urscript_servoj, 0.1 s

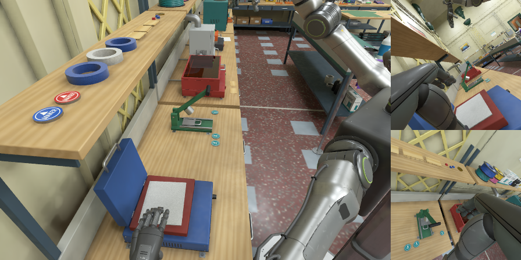R joints 125 10 27 14 -112 23, 710 11 803, 0 0 -100, 100 0 0, 114, tips 18 -13 147, 25 124 148, 5 125 149, -15 125 145, -33 123 122. L joints -39 89 71 13 78 57, 352 706 242, 48 -49 -73, -51 52 -68, 114, tips 18 13 147, 25 -123 149, 5 -124 149, -15 -125 145, -33 -123 122. Torso joints 835. Camera -15 853 969, 62 -49 -61, -62 -78 0
servoj([2.1877, 0.1813, 0.4785, 0.2505, -1.9580, 0.4031]) # right
rq_move(0) # right
set_thumb([0.018, -0.013, 0.147]) # right
set_index([0.025, 0.124, 0.148]) # right
set_middle([0.005, 0.125, 0.149]) # right
set_ring([-0.015, 0.125, 0.145]) # right
set_little([-0.033, 0.123, 0.122]) # right
servoj([-0.6852, 1.5544, 1.2366, 0.2246, 1.3639, 0.9974]) # left
rq_move(0) # left
set_thumb([0.018, 0.013, 0.147]) # left
set_index([0.025, -0.123, 0.149]) # left
set_middle([0.005, -0.124, 0.149]) # left
set_ring([-0.015, -0.125, 0.145]) # left
set_little([-0.033, -0.123, 0.122]) # left
set_torso([0.835])

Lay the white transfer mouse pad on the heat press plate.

halt
